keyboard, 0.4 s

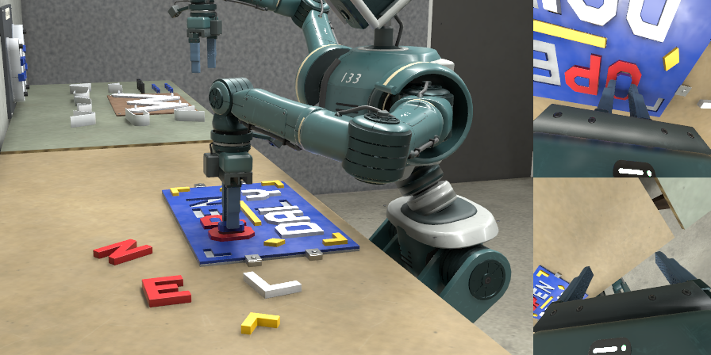R -158 192 1899, 0 100 0, 25 0 97, 110. L -63 383 1220, -3 100 -1, 26 0 -96, 24. Base. Camera 422, 0 25 97, 100 0 0

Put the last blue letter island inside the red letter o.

L> f9 x6
